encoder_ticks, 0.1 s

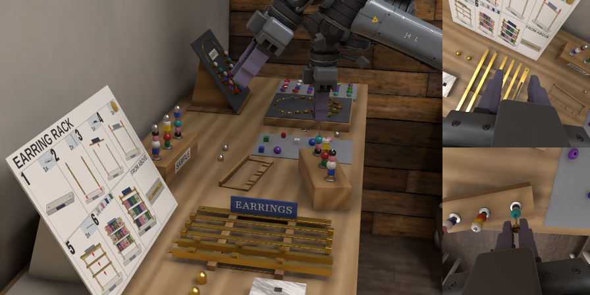R joints 2 11 -64 107 41 -100 16, 259 3 157, 0 0 -100, 13 -99 0, 12. L joints -14 0 4 134 13 -85 -8, 431 302 327, 57 8 -82, 14 -99 1, 40. Torso joints 700. Base. Camera 364 1515 655, 8 -93 -36, -100 -9 1
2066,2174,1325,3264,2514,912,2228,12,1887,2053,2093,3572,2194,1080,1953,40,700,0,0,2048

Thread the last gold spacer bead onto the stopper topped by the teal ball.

2050,2164,1341,3242,2512,937,2212,8,1888,2053,2093,3572,2194,1080,1954,40,700,0,0,2048
